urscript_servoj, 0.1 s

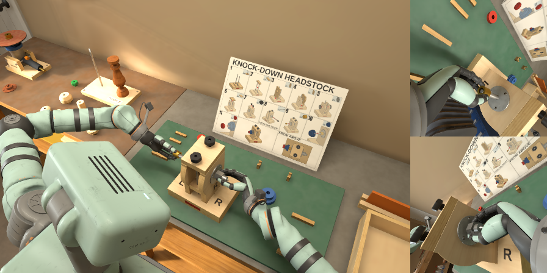R joints 45 55 -53 118 -139 12 -56, 460 -13 146, -12 99 7, 93 13 -34, 20, tips 14 22 104, 21 54 106, 5 56 105. L joints 67 81 -69 107 -55 54 -98, 468 161 147, -6 -100 -2, -18 -1 98, 14, tips 13 -25 104, 20 -53 105, 5 -51 105. Torso joints 240. Base. Camera -18 -257 908, 58 36 -74, 50 -87 -3
servoj([0.7857, 0.9632, -0.9200, 2.0650, -2.4332, 0.2061, -0.9783]) # right
rq_move(192) # right
set_thumb([0.014, 0.022, 0.104]) # right
set_index([0.021, 0.054, 0.106]) # right
set_middle([0.005, 0.056, 0.105]) # right
servoj([1.1738, 1.4181, -1.2007, 1.8683, -0.9547, 0.9381, -1.7136]) # left
rq_move(210) # left
set_thumb([0.013, -0.025, 0.104]) # left
set_index([0.020, -0.053, 0.105]) # left
set_middle([0.005, -0.051, 0.105]) # left
set_torso([0.240])
set_base([0.000, 0.000, 0.0000])

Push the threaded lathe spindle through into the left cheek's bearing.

servoj([0.7874, 0.9578, -0.9224, 2.0637, -2.4347, 0.2076, -0.9796]) # right
rq_move(239) # right
set_thumb([0.013, 0.038, 0.099]) # right
set_index([0.019, 0.046, 0.103]) # right
set_middle([0.005, 0.047, 0.102]) # right
servoj([1.1840, 1.4001, -1.2067, 1.8848, -0.9716, 0.9099, -1.6709]) # left
rq_move(255) # left
set_thumb([0.014, -0.039, 0.100]) # left
set_index([0.019, -0.047, 0.103]) # left
set_middle([0.005, -0.044, 0.102]) # left
set_base([0.000, 0.000, 0.0003])
